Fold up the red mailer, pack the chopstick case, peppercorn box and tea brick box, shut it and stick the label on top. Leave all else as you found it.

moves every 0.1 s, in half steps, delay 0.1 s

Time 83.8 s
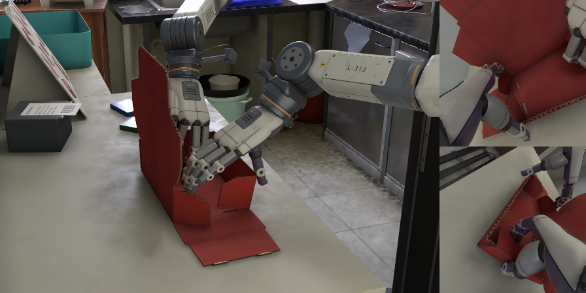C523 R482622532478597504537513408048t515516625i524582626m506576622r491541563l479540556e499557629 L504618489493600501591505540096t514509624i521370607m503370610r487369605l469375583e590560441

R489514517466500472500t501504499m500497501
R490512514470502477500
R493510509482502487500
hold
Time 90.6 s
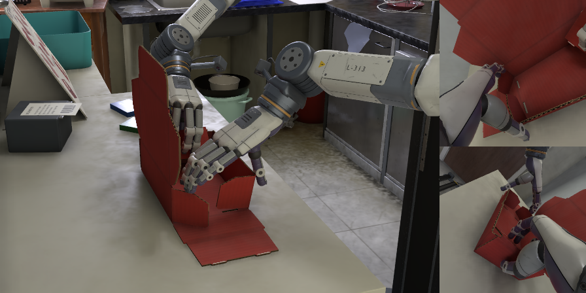C523 R482620534490594468533473410044t515518625i524578626m506575625r490541562l478540556e507557641 L504618489493600501591506541096t513508624i521370607m503370609r487369605l469375583e590559442

L495516508500484496500
L495516508500484496500
L495518510501484497500
Ri499499500 L495518508501484497500
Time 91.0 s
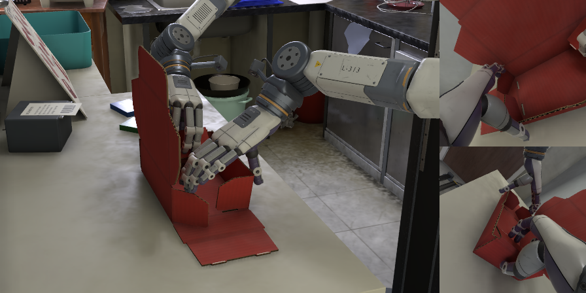C523 R482620534490594468533473410047t516517625i524580626m506577625r490541562l478540556e507557641 L503618491492600499587508549096t512508624i521370607m503370609r487369605l469375583e588562445

L493518511501484497500
L493516509502484495500e480512522
L493516509503484497500e480512522
Ri500499500 L493516509503484497500e483512523
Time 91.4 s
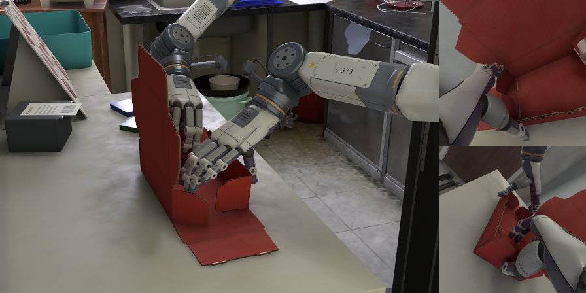C523 R482619534490594468533473410047t515516625i523580626m506577625r490541562l478540556e507557641 L501619493489599497581511557096t512508624i521370607m502369609r487369605l469375583e586566450

L495518510501484497500
L495518510501484497500
hold
hold
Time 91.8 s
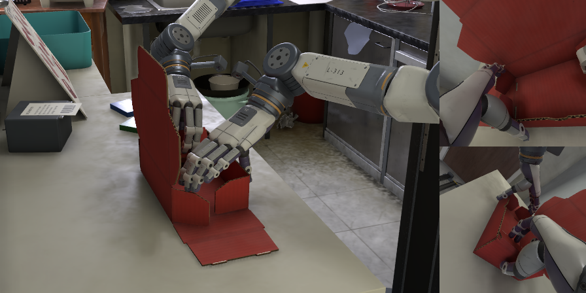C523 R481619534490594468533473410047t515516625i523580626m506577625r490541562l478540556e507557641 L500620495487599494575514564096t512508624i521370607m503369609r487369605l469375583e583568454

Ri501498500 L499512498
hold
hold
Rt500501500r500499503l500499502
